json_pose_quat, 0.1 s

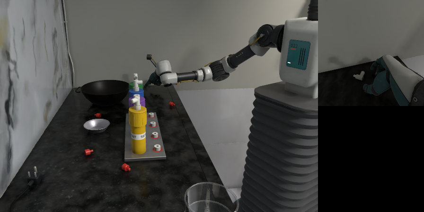R 374 -719 37, 40 -53 -75, -80 -61 0, 34, tips 15 13 125, 15 80 125, 6 43 74, -10 41 66, -22 39 60. Base. Camera 1072 619 503, -46 -80 -37, -87 50 0
{"arm": {"position": [0.374, -0.719, 0.037], "rotation": [0.158, 0.838, -0.415, 0.319], "gripper": 0.034, "thumb": [0.015, 0.013, 0.125], "index": [0.015, 0.080, 0.125], "middle": [0.006, 0.043, 0.074], "ring": [-0.010, 0.041, 0.066], "little": [-0.022, 0.039, 0.060]}, "base": [0.000, 0.000, 0.000]}

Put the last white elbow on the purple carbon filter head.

{"arm": {"position": [0.376, -0.724, 0.034], "rotation": [0.158, 0.838, -0.414, 0.318], "gripper": 0.033, "thumb": [0.016, 0.014, 0.125], "index": [0.015, 0.081, 0.125], "little": [-0.021, 0.039, 0.060]}}
